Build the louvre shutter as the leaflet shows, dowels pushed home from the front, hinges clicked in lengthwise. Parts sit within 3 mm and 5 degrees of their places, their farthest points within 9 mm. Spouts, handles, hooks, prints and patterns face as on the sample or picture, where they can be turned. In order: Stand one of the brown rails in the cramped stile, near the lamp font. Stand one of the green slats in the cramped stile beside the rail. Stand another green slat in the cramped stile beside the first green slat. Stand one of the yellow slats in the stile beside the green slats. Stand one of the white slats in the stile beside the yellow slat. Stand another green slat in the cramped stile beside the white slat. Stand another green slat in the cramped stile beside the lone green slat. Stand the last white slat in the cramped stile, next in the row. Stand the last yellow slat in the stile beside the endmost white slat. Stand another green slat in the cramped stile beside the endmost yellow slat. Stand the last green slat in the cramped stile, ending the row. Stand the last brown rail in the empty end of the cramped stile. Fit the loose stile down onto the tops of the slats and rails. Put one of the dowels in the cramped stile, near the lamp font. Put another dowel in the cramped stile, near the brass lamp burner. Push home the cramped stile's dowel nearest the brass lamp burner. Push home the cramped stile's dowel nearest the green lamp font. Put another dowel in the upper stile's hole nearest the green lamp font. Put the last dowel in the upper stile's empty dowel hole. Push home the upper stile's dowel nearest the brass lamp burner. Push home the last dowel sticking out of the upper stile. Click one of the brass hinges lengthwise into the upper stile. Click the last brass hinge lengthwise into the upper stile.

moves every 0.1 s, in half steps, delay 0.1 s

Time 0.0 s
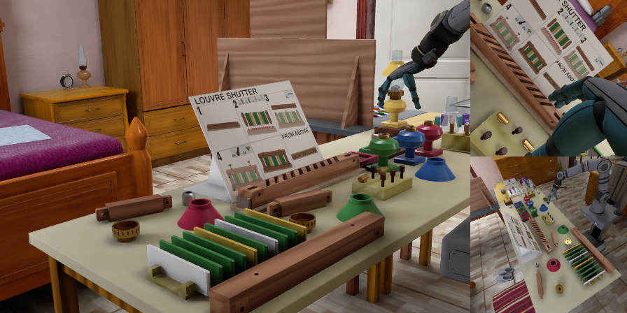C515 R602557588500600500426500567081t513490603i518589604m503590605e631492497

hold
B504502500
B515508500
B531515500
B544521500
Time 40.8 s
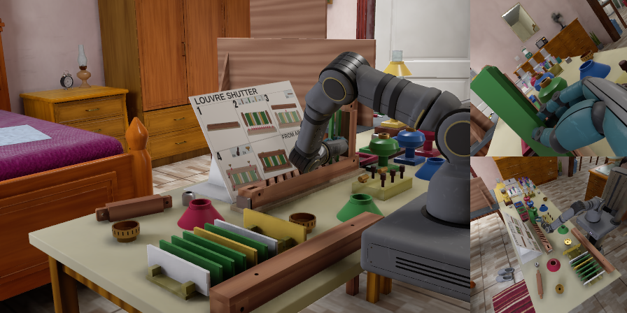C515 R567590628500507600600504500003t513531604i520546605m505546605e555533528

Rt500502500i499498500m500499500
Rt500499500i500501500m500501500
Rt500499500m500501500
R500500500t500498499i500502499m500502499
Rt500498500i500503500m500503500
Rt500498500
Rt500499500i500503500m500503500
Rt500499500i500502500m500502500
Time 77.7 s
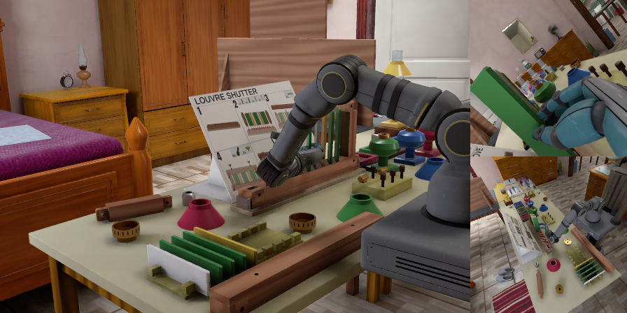C515 R548590610505500600600501495002t512532604i520548605m506547605e553534526

Rt500503499i500499499m500498499
Rt500499500i500501500m500501500
Rt500499500i500502500m500502500
Rt500498500i500502500m500502500
Rt500498500i500503500m500503500
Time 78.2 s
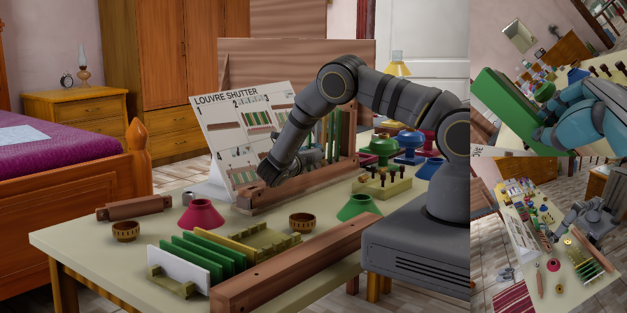C515 R548590610505500600600501495005t512531605i520549605m506549606e553533526

Rt500497500i500503500m500503500
Rt500497500i500502500m500503500
hold
Rt501498500
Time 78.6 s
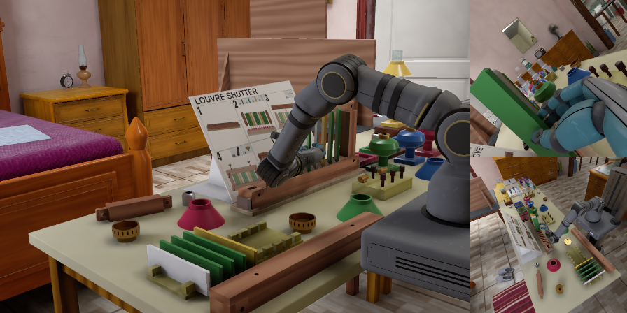C515 R548590610505500600600501495011t512528605i520552605m506552605e553533526

hold
R502500500
R502500498
R500500482
R496498461498500500500
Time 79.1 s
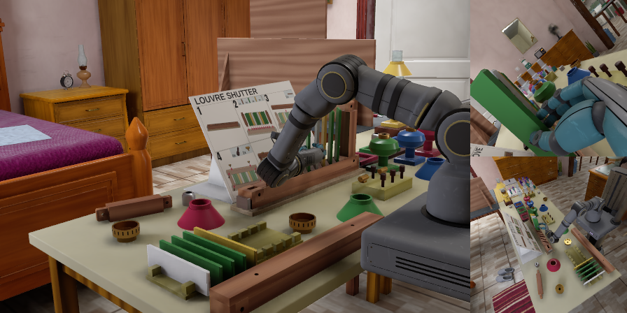C515 R548590610505500600600501495014t513526605i520552605m506553606e553533526

R484494434492496497500
R474490417485492493500
R459486402475486490500
R449484397467484487500
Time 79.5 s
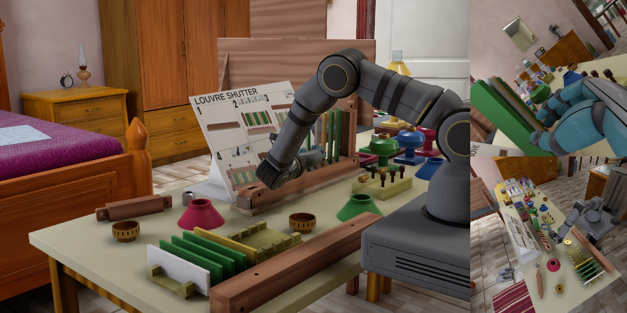C515 R546589600503504600600499497014t513526605i520552605m506553606e553529522

R444484392463482487500
R440484394461482484500
R440486394461480484500
R440488394461480484500
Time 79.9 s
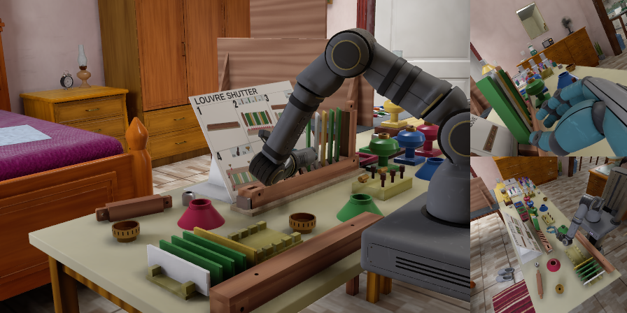C515 R536588582494525597599492508014t513526605i520552605m506553606e555518513

R440492394461480486500
R440494394461482486500
R439496396461482484500
R437498396461480484500
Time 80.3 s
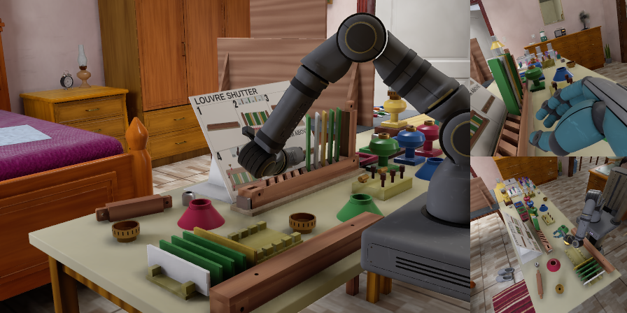C515 R525587563486547587597487522014t513526605i520552605m506553606e558512507

R437502398461480484500
R437504396461480486500
R439506398461480486500
R439506396461480486500
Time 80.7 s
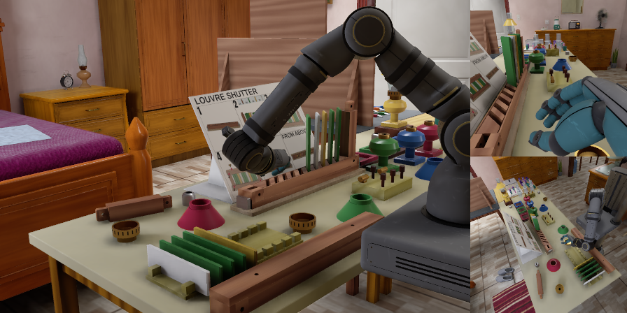C515 R514587544482567572592485537014t513526605i520552605m506553606e558510503

R439510398461480486500
R437512398461480484500
R437516398461480484500
R437518398461480486500
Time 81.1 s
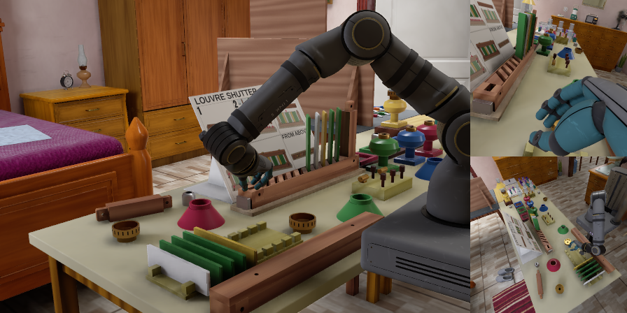C515 R503590525481583552585488551014t513526605i520552605m506553606e555513500

R437520398461480486500
R439522400461480486500
R442528406463482487500
R450534417469484489500
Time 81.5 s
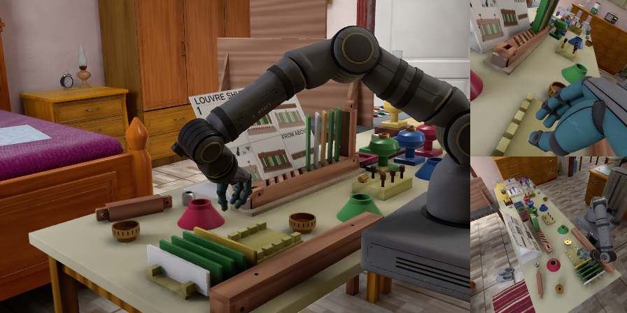C515 R492593507484594529578493562014t513526605i520552605m506553606e549520496

R463540442479488492500
R479540466486492497500
R491528487
hold
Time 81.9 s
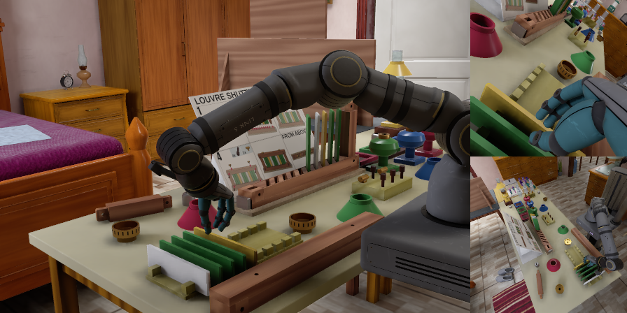C515 R485600494488598514572499569014t513526605i520552605m506553606e543530492

hold
hold
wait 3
R502498504
hold
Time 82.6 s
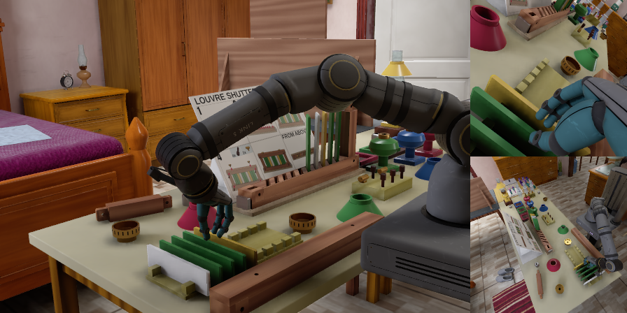C515 R484602494488598513572500569014t513526605i520552605m506553606e543531492

hold
hold
R500508500
R500516500
R498524498502500496500
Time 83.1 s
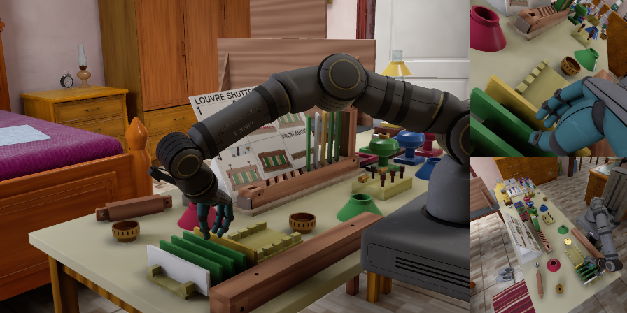C515 R484602494488598513572500569014t513526605i520552605m506553606e543531493

R496524498505500492500
R496522496509498491500
R496516496509498491500
hold
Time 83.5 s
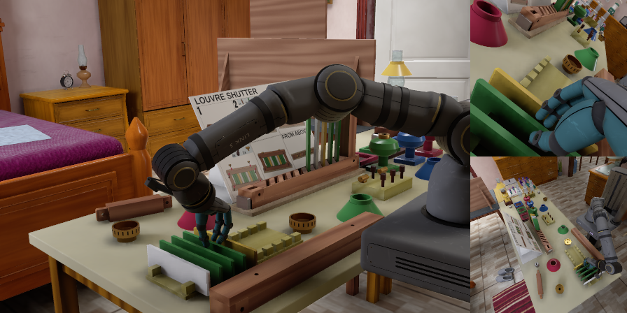C515 R484606493491598515572496569014t513526605i520552605m506553606e541536490

R500502500504500496500
hold
Rt500504500i500498501m500497500
Rt500506500i500496501m500494500
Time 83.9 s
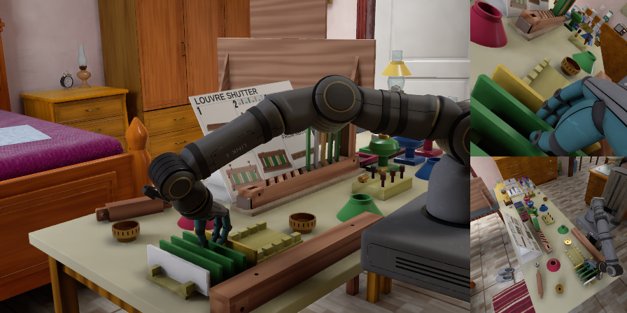C515 R484607493494598519571491569014t513526605i520552605m506553606e540540488

Ri500495500
Rt500506500i500493500m500494500
Ri500493500m500499500
Rt500503499i499498499m500498499
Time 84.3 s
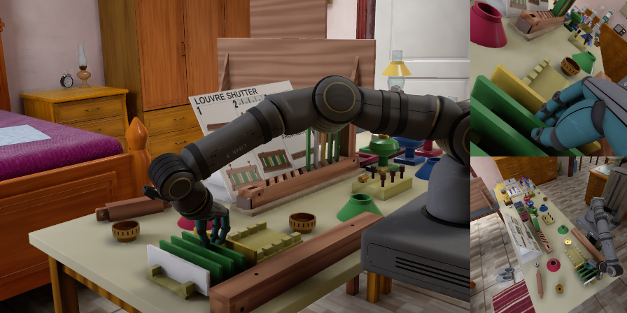C515 R484607493494598519571491569005t513531605i521548606m506548606e540540488

Rt500508497i498497498m499496498
Rt501512495i498496497m499494497
Rt501513495i499495497
Ri499494498m500494497
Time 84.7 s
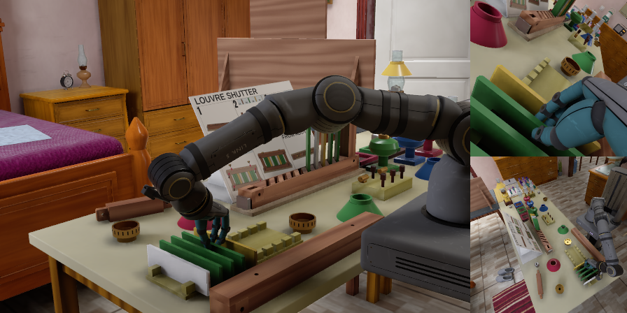C515 R484607493494598519571491569003t512532605i520547606m505547606e540540488

hold
hold
R500478502
R502454502
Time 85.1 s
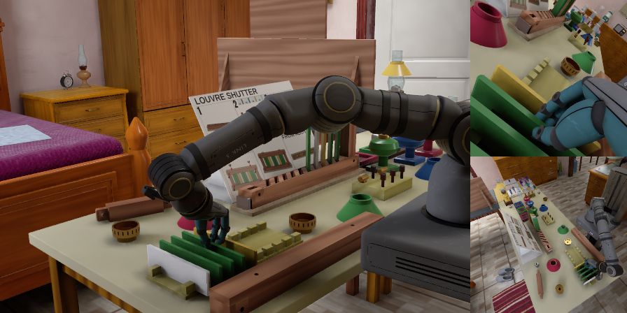C515 R484607493494598519571491569002t513532604i520547606m506547606e540540488

R512428503500498498500
R526416506503494492500
R553416515505486484500
R576422523508478475500e544406518
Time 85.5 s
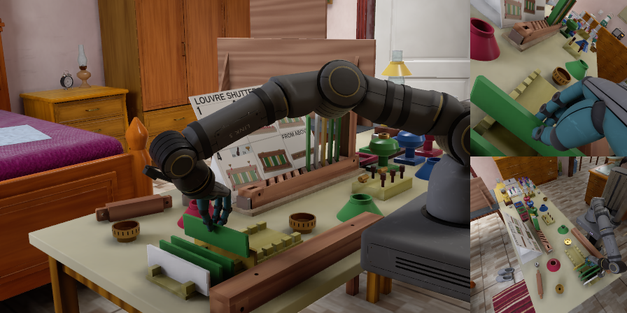C515 R486596494496598519570489571002t513532604i520547606m506547605e542534489

R594432531511470469500
R595440537513468467500
R590450543513468465500
R582456546513468465500
